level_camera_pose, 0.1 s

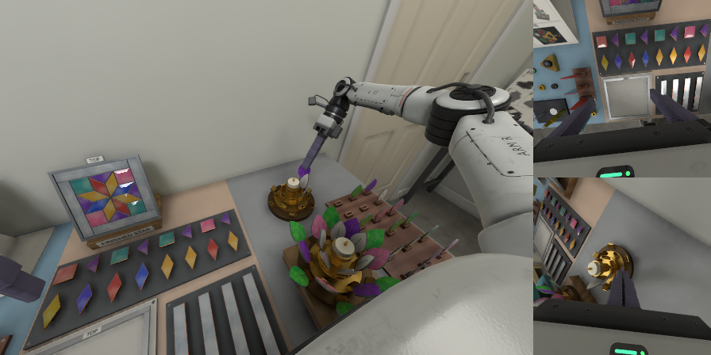R 139 378 498, -41 85 -32, 48 50 72, 2. L -366 258 47, 0 100 0, 90 0 45, 128. Base. Camera 477, 0 66 75, 100 0 0
R535595374459585468548550572002 L409565262500600500590500545128 B500500500

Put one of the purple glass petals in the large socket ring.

R534596374459585469548550573000
